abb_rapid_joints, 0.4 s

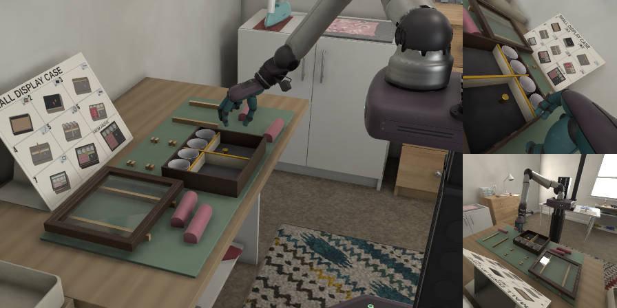R joints 60 70 36 101 -97 -13 13, 541 -139 888, 20 2 -98, 82 55 17, 45, tips 15 17 124, 24 76 125, 6 77 125, -10 40 66, -21 39 59. Torso joints 819. Base. Camera 55 1248 1599, 30 -82 -49, -94 -34 0
MoveAbsJ [60.3,70.2,35.9,100.7,-96.9,-12.6,12.9], vmax, fine, tool0;
g_MoveTo 44.9;
Set_thumb [14.7,16.8,124.1];
Set_index [23.6,76.5,125.2];
Set_middle [6.2,77.0,125.0];
Set_ring [-9.5,40.3,65.9];
Set_little [-21.4,39.5,59.5];
Set_torso [819.0];
Set_base [0.0,0.0,0.0];

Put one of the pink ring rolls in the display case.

MoveAbsJ [63.9,64.6,29.6,106.6,-63.2,-14.9,-6.6], vmax, fine, tool0;
g_MoveTo 44.8;
Set_thumb [14.9,17.0,123.9];
Set_index [23.5,76.5,125.2];
Set_middle [6.1,77.4,125.0];
Set_ring [-9.6,40.3,65.4];
Set_little [-20.9,39.6,59.0];
Set_torso [817.7];
Set_base [0.1,0.0,0.0];
